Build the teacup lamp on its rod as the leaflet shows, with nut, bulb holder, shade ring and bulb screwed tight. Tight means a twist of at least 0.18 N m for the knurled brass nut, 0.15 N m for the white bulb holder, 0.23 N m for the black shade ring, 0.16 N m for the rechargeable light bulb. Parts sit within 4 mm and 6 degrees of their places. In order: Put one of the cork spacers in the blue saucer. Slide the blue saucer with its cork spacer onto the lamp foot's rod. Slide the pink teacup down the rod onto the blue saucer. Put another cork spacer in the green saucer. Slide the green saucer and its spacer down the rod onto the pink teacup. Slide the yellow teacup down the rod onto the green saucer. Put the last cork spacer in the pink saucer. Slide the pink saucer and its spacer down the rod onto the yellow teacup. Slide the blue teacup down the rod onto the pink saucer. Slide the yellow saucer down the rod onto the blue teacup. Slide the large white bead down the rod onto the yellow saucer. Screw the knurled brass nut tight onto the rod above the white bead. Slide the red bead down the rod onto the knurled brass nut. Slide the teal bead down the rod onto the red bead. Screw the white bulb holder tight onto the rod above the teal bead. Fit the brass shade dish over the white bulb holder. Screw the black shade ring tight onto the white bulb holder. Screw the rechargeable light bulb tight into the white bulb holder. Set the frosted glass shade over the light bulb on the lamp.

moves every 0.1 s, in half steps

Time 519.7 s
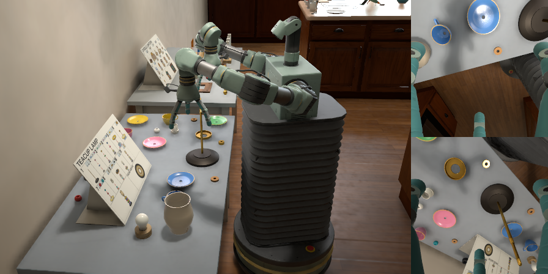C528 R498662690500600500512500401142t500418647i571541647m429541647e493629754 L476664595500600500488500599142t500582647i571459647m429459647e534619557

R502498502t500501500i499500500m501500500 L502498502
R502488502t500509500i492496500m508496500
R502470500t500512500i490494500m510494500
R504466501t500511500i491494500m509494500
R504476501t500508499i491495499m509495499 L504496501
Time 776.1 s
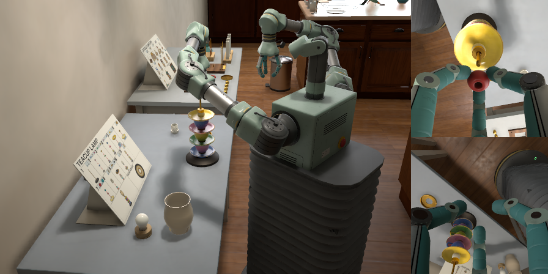C528 R562648681500600500513500401039t500472646i524514646m477514646e627613691 L485655653500600500401500484024t500519646i518489646m483489646e479616586

L500540496
L500536496
L500528496
L500522496
L501518497
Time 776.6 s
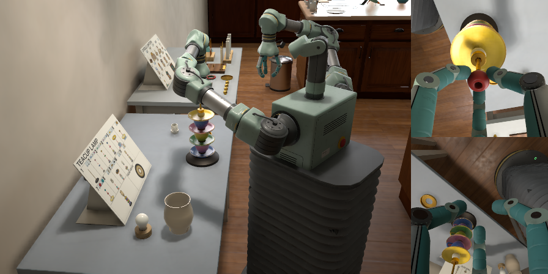C528 R562648681500600500513500401039t500472646i524514646m477514646e627612691 L484662653500600500401500484024t500519646i518489646m483489646e476622585

L501520497
L501524497
L500532496
L500540496
L500544496
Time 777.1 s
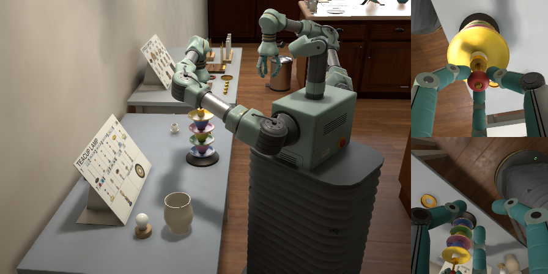C528 R562648681500600500513500401039t500472646i524514646m477514646e627612691 L485669653500600500401500484024t500519646i518489646m483489646e474626585

L499540496
L500530496
L501518497
L501510497
hold
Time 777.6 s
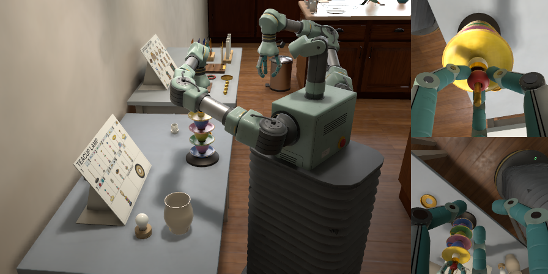C528 R562648681500600500513500401039t500472646i524514646m477514646e627612691 L484674653500600500401500484024t500519646i518489646m483489646e472631585

L500502496t500495498i492503497m508504497
Lt500498499i497501499m503501499
Lt500501500i501500500m499500500
Lt500502500i502499500m498499500
L501498497t500503500i503499500m497498500
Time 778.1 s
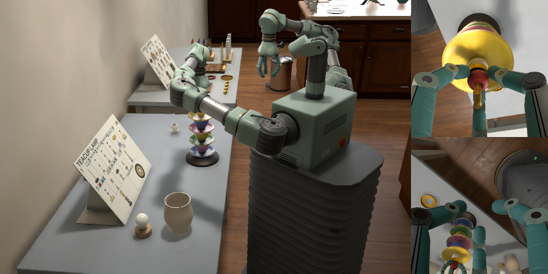C528 R562648681500600500513500401039t500472646i524514646m477514646e627612691 L484675653500600500401500484028t500521646i520488646m481488646e472631585

Lt500504500i503498500m497498500
Lt500507500i505497500m495497500
Lm496498500
Lt500504500
hold
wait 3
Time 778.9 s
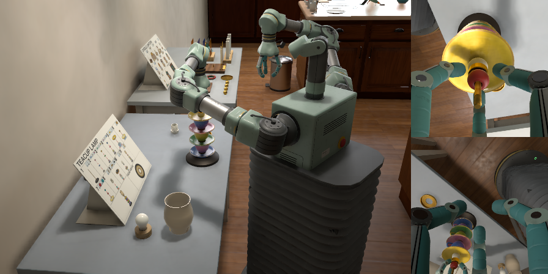C528 R562648681500600500513500401039t500472646i524514646m477514646e627612691 L485675653500600500401500484041t500528646i525485646m475485646e472631585

hold
L500500494
hold
hold
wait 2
R517506506500506500500t500497500i503502500m497502500 L499478496
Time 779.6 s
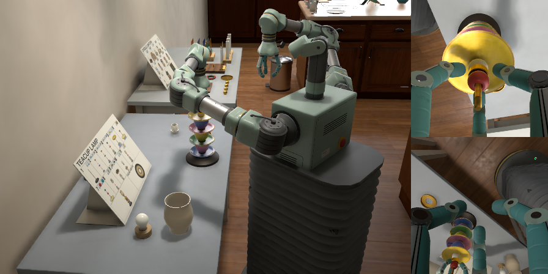C528 R562648681500600500513500401039t500472646i524514646m477514646e627612691 L484675653500600500401500484041t500528646i525485646m475485646e472632585

R535514519500510500500 L499458496
R552524529500516500500m497502500 L501436497
R563528536500518500500 L502422495
R574534542500522500500 L497410482
R583538549500526500500 L489406461
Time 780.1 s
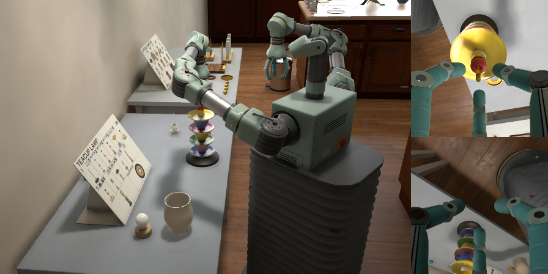C528 R572654687500600500502500400046t500469646i527515646m473516646e638618692 L484663652500600500401500484041t500528646i525485646m475485646e475622584

R592542554500530500500 L477424425
R597544557502530499500 L468450395
R599546556502530499500 L459470372e446492394
R597546557502530499500 L457476367e448500387
R598546559499532498500 L457478367
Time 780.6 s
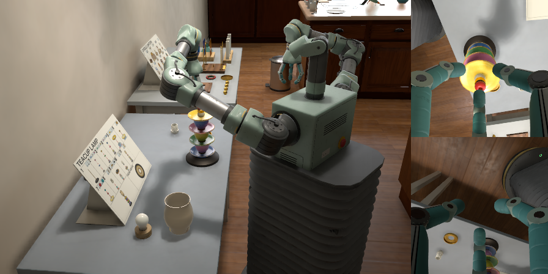C528 R592664700499600500480500402046t500469646i527515646m473516646e658628690 L477652632500600501401500484041t500528646i525485646m475485646e467616565

R600546560499532498500 L459478368
R597544557499530498500 L462480375
R589542553502528499500 L466480385
R578536545502524499500 L470482400
R569530540502520499500 L474486416
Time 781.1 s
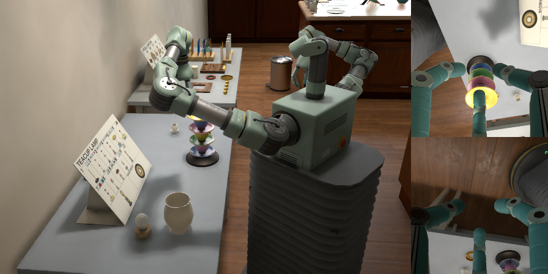C528 R612674712500600500459500409046t500469646i527515646m473516646e673639684 L469648606500600501401500484041t500528646i525485646m475485646e461615541

R561526534502518499500 L477488430
R552522529502516499500 L481490441
R535514519 L489492459
R518506508500506500500
hold
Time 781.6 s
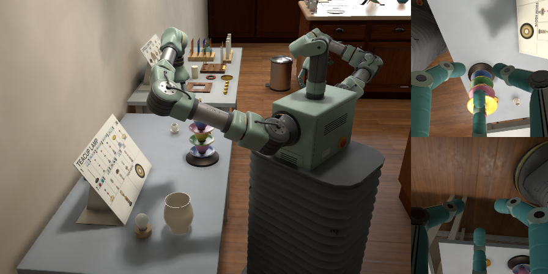C528 R622678718500600500450500413046t500469646i527515646m473516646e678643681 L466646595500600500401500484041t500528646i525485646m475485646e461615530

hold
hold
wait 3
R499494496
hold
hold
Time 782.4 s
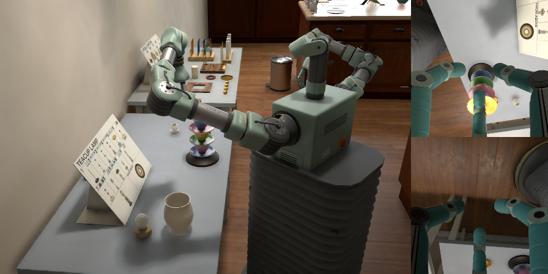C528 R622678718500600500450500414046t500469646i527515646m473516646e677643682 L466646595500600500401500484041t500528646i525485646m475485646e461615530

hold
E499500
E485500
E458500
E424500
E393500
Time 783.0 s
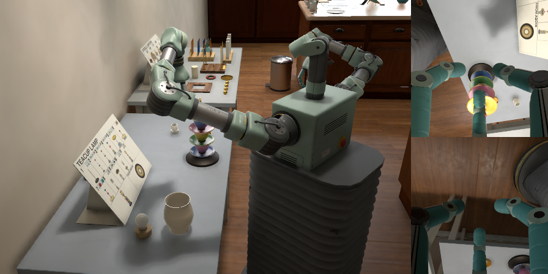C528 R622678718500600500450500414046t500469646i527515646m473516646e677643682 L466646595500600500401500484041t500528646i525485646m475485646e461615530

E369500
E356500
E356500
E368500
E392500
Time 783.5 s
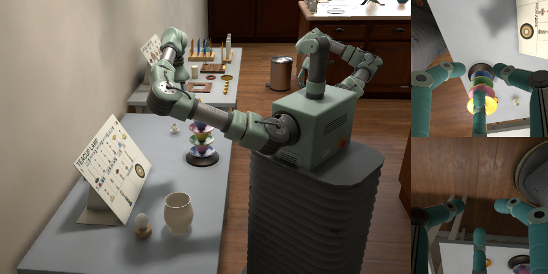C528 R622678718500600500450500414046t500469646i527515646m473516646e677643682 L466646595500600500401500484041t500528646i525485646m475485646e461615530

E424500
hold
hold
hold
hold
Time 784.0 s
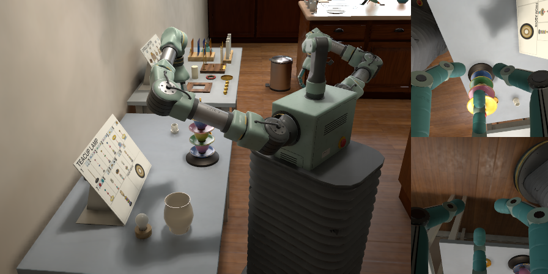C528 R622678718500600500450500414046t500469646i527515646m473516646e677643682 L466646595500600500401500484041t500528646i525485646m475485646e461615530

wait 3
B500500501
B500498504
B500495510
B499493516
B499490522
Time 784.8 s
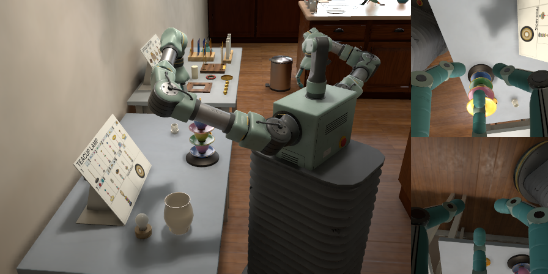C528 R619678720500600500452500412046t500469646i527515646m473516646e676643685 L466646593500600500402500481041t500528646i525485646m475485646e464615528

B499488527
B499485532
B498483537
B498481543
B499479548
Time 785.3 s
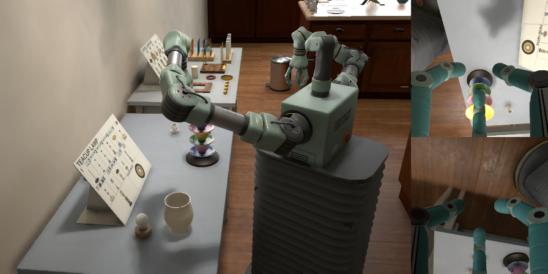C528 R605678728500600500464500407046t500469646i527515646m473516646e666643700 L470646582500600500405500469041t500528646i525485646m475485646e476615517

B499476552
B498474557
B498472561
B499470565
B499469569
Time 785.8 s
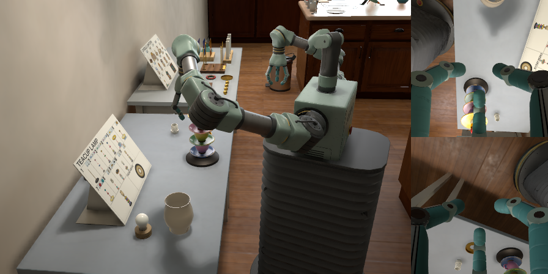C528 R583678736500600500482500402046t500469646i527515646m473516646e645643723 L478646567500600500413500451041t500528646i525485646m475485646e499615504

B499468572
B498466575
B498465578
B499464580
B499463582
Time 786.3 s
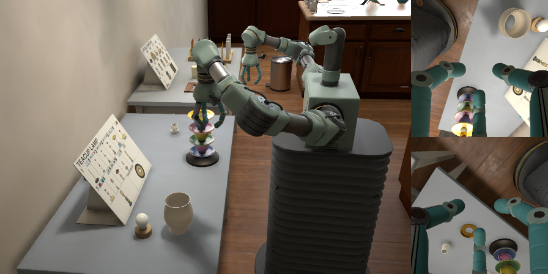C528 R548678740500600500510500400046t500469646i527515646m473516646e610643745 L494646549500600500429500429041t500528646i525485646m475485646e532615493

B499462584
B499461586
B498461586
B498461587
B499460587
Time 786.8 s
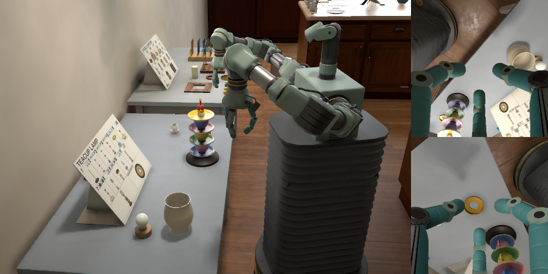C528 R505678731500600500544500410046t500469646i527515646m473516646e567643757 L520646533500600500458500409041t500528646i525485646m475485646e572615493

B499460587
B499461586
B499462585
B499462584
B498463583
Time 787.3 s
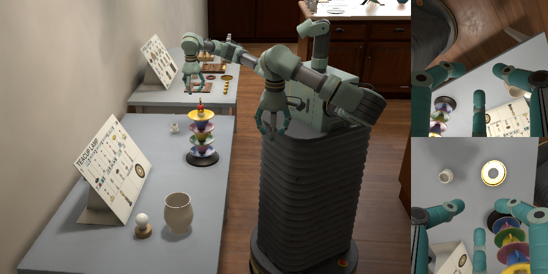C528 R471678711500600500570500429046t500469646i527515646m473516646e521643754 L548646527500600500489500401041t500528646i525485646m475485646e609615506

B498464581
B499465578
B499466575
B499467572
B498468569
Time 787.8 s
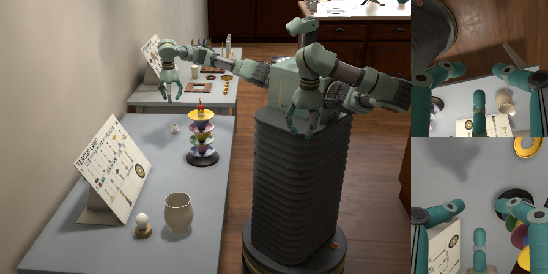C528 R447678683500600500587500452046t500469646i527515646m473516646e482643740 L573646530500600500518500402041t500528646i525485646m475485646e638615527

B498470565
B498473561
B499475557
B499476553
B499478548
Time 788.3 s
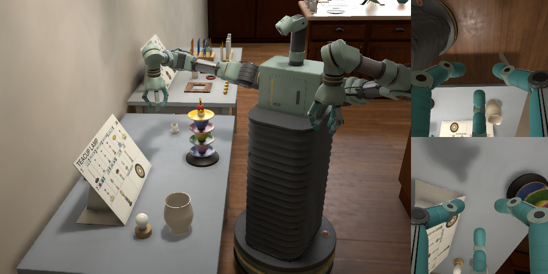C528 R434678658500600500596500472046t500469646i527515646m473516646e456643721 L592646537500600500540500408041t500528646i525485646m475485646e656615549

B499481543
B499483537
B498485532
B498488527
B499490522
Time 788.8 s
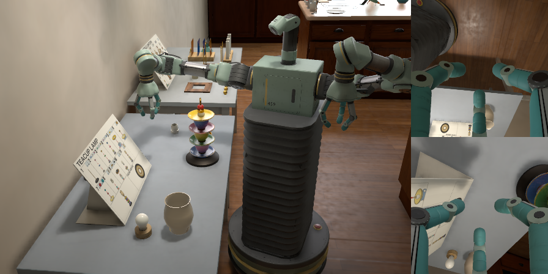C528 R430678643500600500599500485046t500469646i527515646m473516646e443643707 L601646543500600500551500414041t500528646i525485646m475485646e664615564

B500493516
B500495511
hold
hold
hold
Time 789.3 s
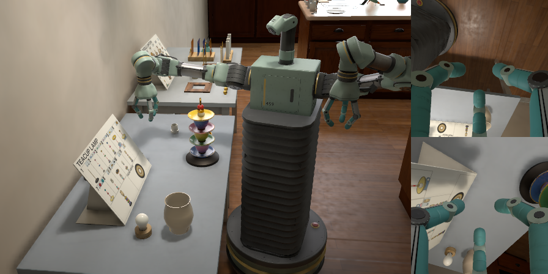C528 R428678638500600500599500489046t500469646i527515646m473516646e439643703 L604646545500600500555500416041t500528646i525485646m475485646e665615567

hold
hold
hold
R485484503
R466470505
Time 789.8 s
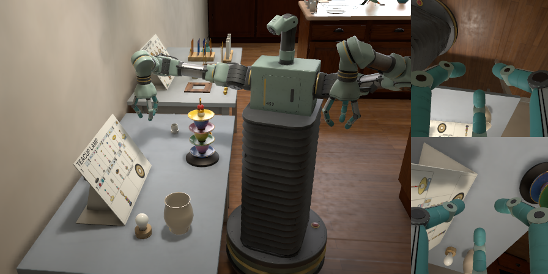C528 R427677638500600500599500489046t500469646i527515646m473516646e439643704 L604646545500600500555500416041t500528646i525485646m475485646e665615567

R448454509
R436448509
R423440514
R410438521e505446473
R397452532
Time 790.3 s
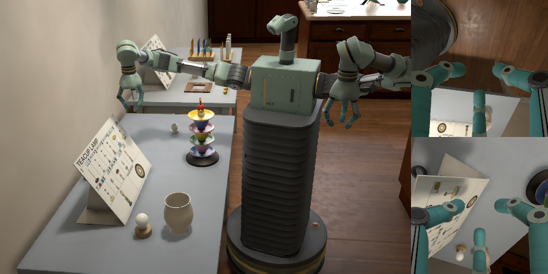C528 R411666641501600499599499489046t500469646i527515646m473516646e440636699 L604646545500600500555500416041t500528646i525485646m475485646e665615567

R390470546
R389488561
R392496572
R401510581
R413528583
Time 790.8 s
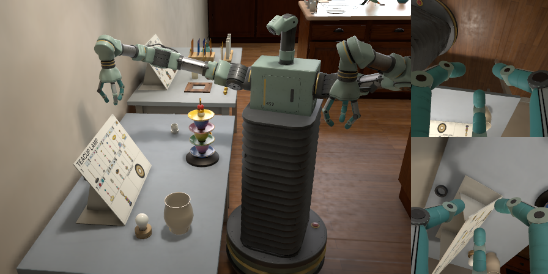C528 R388665654501600499599499489046t500469646i527515646m473516646e440630695 L604646545500600500555500416041t500528646i525485646m475485646e665615567

R434560574
R454590562
R469612551
R476618546
R479620543
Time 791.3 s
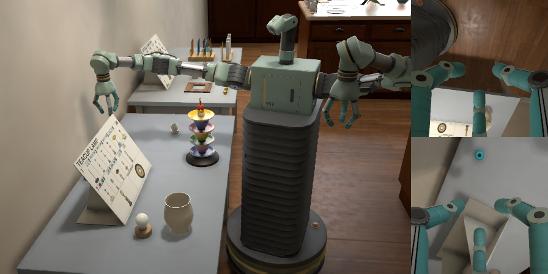C528 R378686666501600500599499489046t500469646i527515646m473516646e439639698 L604646545500600500555500416041t500528646i525485646m475485646e665615567

R482620543
R484618544
R486616544
R487610543
R488602541
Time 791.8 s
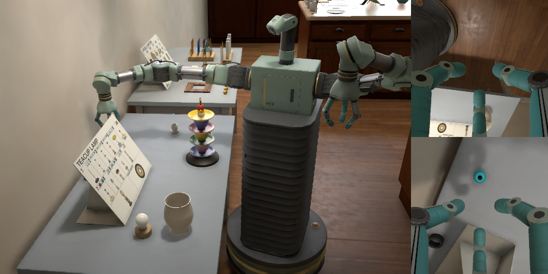C528 R374710674501600500599499489046t500469646i527515646m473516646e439649702 L604646545500600500555500416041t500528646i525485646m475485646e665615567

R490588533
R492574528
R494564520
R496554516
R499534511
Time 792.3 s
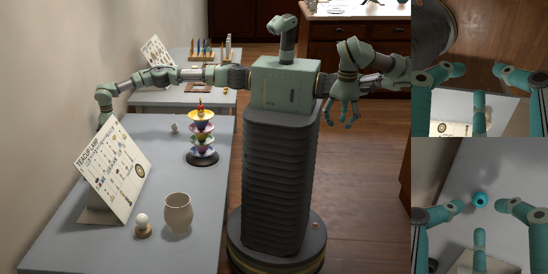C528 R372728680500600500599500489046t500469646i527515646m473516646e438654700 L604646545500600500555500416041t500528646i525485646m475485646e665615567

R502514505
hold
hold
R504496502
hold
R504504502502500501500
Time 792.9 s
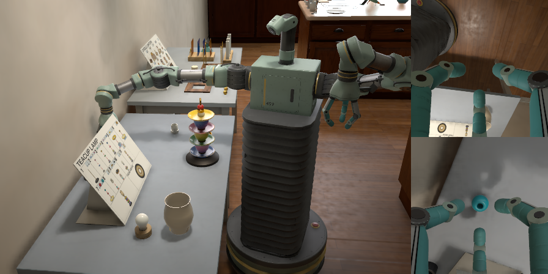C528 R372729680500600500599500489046t500469646i527515646m473516646e438655699 L604646545500600500555500416041t500528646i525485646m475485646e665615567

R504518500
R504530500
R504536500
R504532500
R504524500
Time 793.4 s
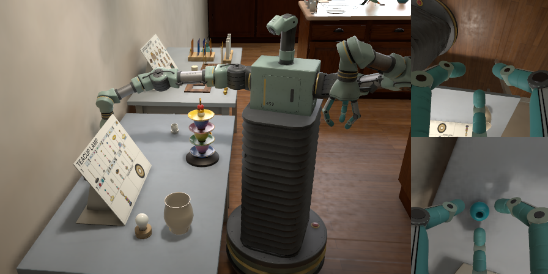C528 R372736680500600500599500489046t500469646i527515646m473516646e438657697 L604646545500600500555500416041t500528646i525485646m475485646e665615567

R503518499
R504512500
R504508502t500508500i493496500m507496500
R504504502t500512500i490494500m510494500
Rt500512500i490494500m510494500
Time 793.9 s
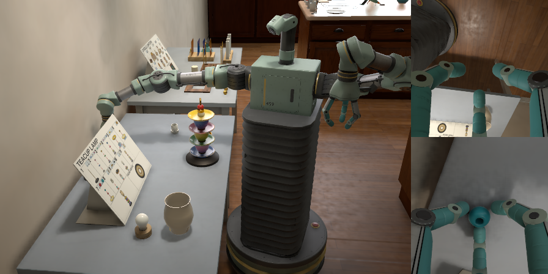C528 R372739680500600500599500489030t500478647i521512647m480512647e438659696 L604646545500600500555500416041t500528646i525485646m475485646e665615567

Rt500501499i498499499m502499499
Rt500504498i494497497m505497497
Rt500507496i490495495m509494495
Rt500509497i489494495m511494495
hold
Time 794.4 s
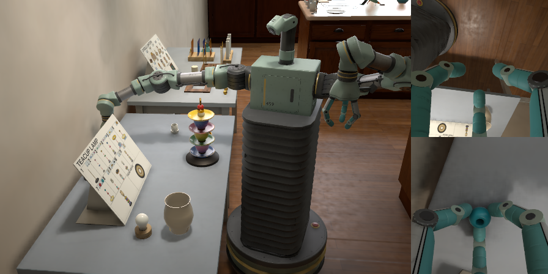C528 R372740680500600500599500489025t500480646i518510646m482510645e438659695 L604646545500600500555500416041t500528646i525485646m475485646e665615567

hold
Rt500507497
R504494500
R504484500
R504472500
R504456500
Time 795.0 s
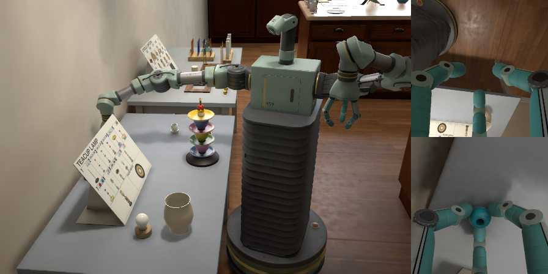C528 R372739680500600500599500489025t500481646i518510646m482511645e438658696 L604646545500600500555500416041t500528646i525485646m475485646e665615567

R506442497
R515422490
R524406481
R532388474
R536378469
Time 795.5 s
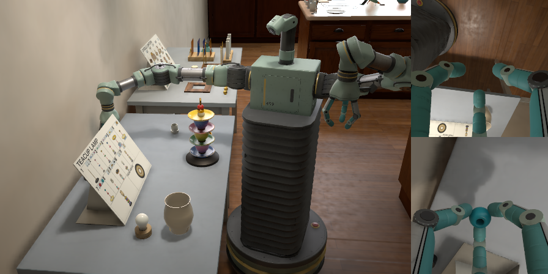C528 R375722677500600500599500489025t500481646i518510646m482511645e439653705 L604646545500600500555500416041t500528646i525485646m475485646e665615567

R538372466
R539370464
R540370462
R540370462
R544370460
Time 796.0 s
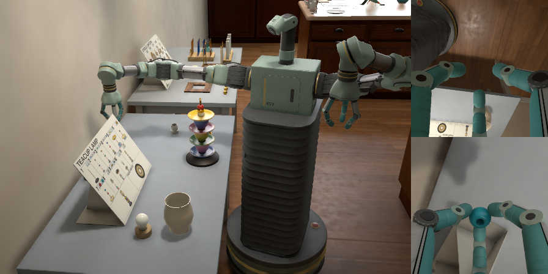C528 R383695670499600500599501489025t500481646i518510646m482511645e440649709 L604646545500600500555500416041t500528646i525485646m475485646e665615567

R547374457
R557384447e496454469
R567398436e499448472
R578420424e499448472
R589442416e501454476
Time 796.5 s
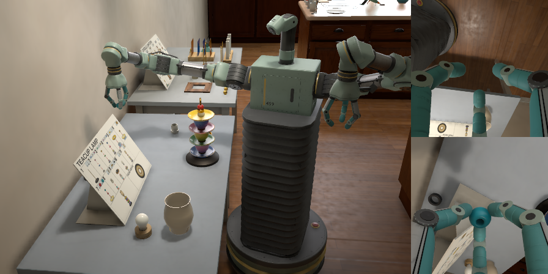C528 R393674659499600500599501489025t500481646i518510646m482511645e440641704 L604646545500600500555500416041t500528646i525485646m475485646e665615567

R597462411e501462473
R598474407e498468465
R599480405e497472458
R599482405
R600482404
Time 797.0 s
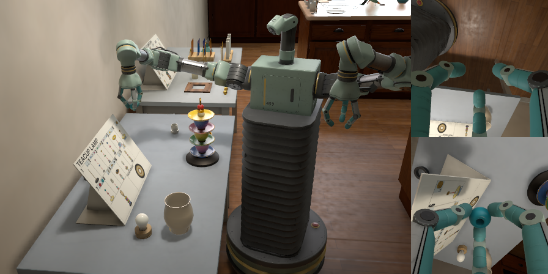C528 R415666637499600501599501489025t500481646i518510646m482511645e440634697 L604646545500600500555500416041t500528646i525485646m475485646e665615567

R600482404
R600482404
R599482405
R601482406
R599480405
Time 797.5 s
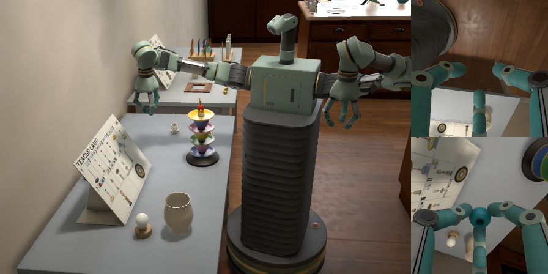C528 R436663616499600501599501489025t500481646i518510646m482511645e440629682 L604646545500600500555500416041t500528646i525485646m475485646e665615567

R599480405
R599482405
R599482405
R599482405
R599482405498500499500
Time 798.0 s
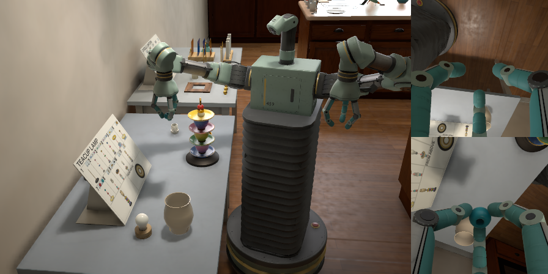C528 R456660595499600501599501489025t500481646i518510646m482511645e444624660 L604646545500600500555500416041t500528646i525485646m475485646e665615567

R599482405
R599482405
R597482406
R595482410
R590484414
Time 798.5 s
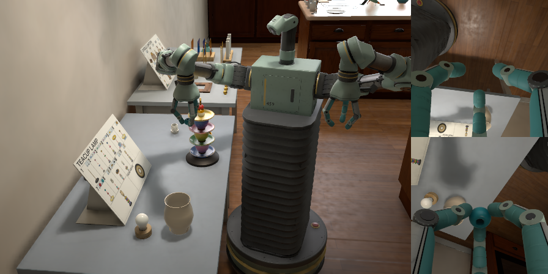C528 R477656575500600501599500489025t500481646i518510646m482511645e456620638 L604646545500600500555500416041t500528646i525485646m475485646e665615567

R580486425
R571486433
R559488443
R550490452
R534492470
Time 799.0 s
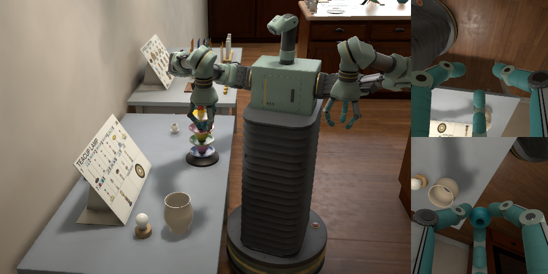C528 R492654560500600501599500489025t500481646i518510646m482511645e469617623 L604646545500600500555500416041t500528646i525485646m475485646e665615567

hold
hold
hold
R498498504
hold
